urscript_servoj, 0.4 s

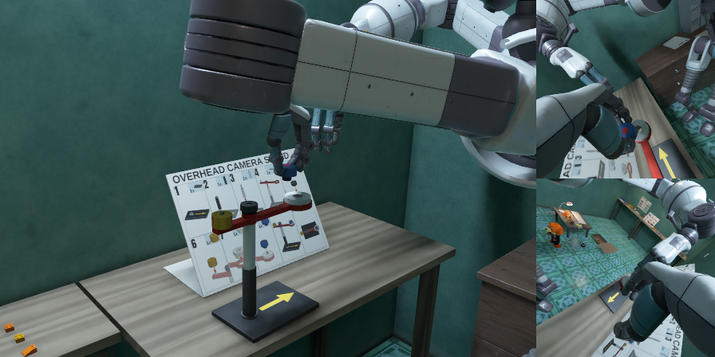R joints 145 49 -118 126 -54 44 143, 505 -48 343, 0 0 -100, -9 100 0, 60, tips 21 18 153, 34 98 155, 9 98 154. L joints 135 59 -109 122 128 -60 -53, 518 133 329, 0 2 -100, 25 97 2, 30, tips 21 -30 153, 34 -79 155, 9 -81 154. Torso joints 476. Camera 33 1043 627, 48 -82 -31, -86 -51 1
servoj([2.5360, 0.8615, -2.0627, 2.2023, -0.9349, 0.7630, 2.5000]) # right
rq_move(127) # right
set_thumb([0.021, 0.018, 0.153]) # right
set_index([0.034, 0.098, 0.155]) # right
set_middle([0.009, 0.098, 0.154]) # right
servoj([2.3629, 1.0253, -1.9042, 2.1297, 2.2303, -1.0400, -0.9180]) # left
rq_move(191) # left
set_thumb([0.021, -0.030, 0.153]) # left
set_index([0.034, -0.079, 0.155]) # left
set_middle([0.009, -0.081, 0.154]) # left
set_torso([0.476])

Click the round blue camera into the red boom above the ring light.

servoj([2.5374, 0.8627, -2.0624, 2.2036, -0.9355, 0.7626, 2.5005]) # right
set_thumb([0.021, 0.019, 0.153]) # right
servoj([2.3201, 1.0177, -1.9066, 2.1762, 2.1881, -0.9811, -0.8935]) # left
rq_move(222) # left
set_thumb([0.023, -0.053, 0.147]) # left
set_index([0.032, -0.069, 0.152]) # left
set_middle([0.008, -0.070, 0.151]) # left
